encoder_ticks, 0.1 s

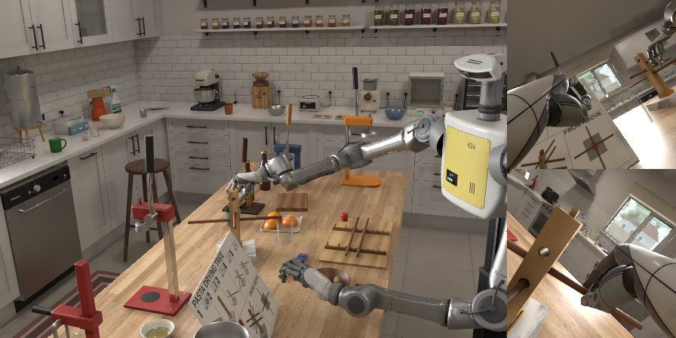R joints 25 61 -31 85 16 -34 58, 754 -549 194, 43 -10 -90, 88 -17 44, 6, tips 16 38 136, 25 60 135, 7 60 135, -11 43 71. L joints 23 23 -44 87 20 5 18, 690 1 114, 53 -63 -57, -45 36 -81, 0, tips 27 -88 110, 25 -98 118, 5 -91 120, -14 -84 114. Torso joints 912. Base. Camera 1094 1339 942, -21 -93 -31, -97 23 -4
2331,2744,1699,3019,2226,1657,2704,6,16,38,136,25,60,135,7,60,135,-11,43,71,2315,2312,1542,3035,2271,2104,2258,0,27,-88,110,25,-98,118,5,-91,120,-14,-84,114,912,0,0,2048

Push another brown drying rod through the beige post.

2339,2716,1699,3044,2197,1616,2714,0,23,72,121,22,45,128,6,50,130,-11,43,71,2314,2312,1542,3036,2270,2103,2257,0,28,-91,108,25,-95,117,5,-91,120,-14,-84,113,912,0,0,2048
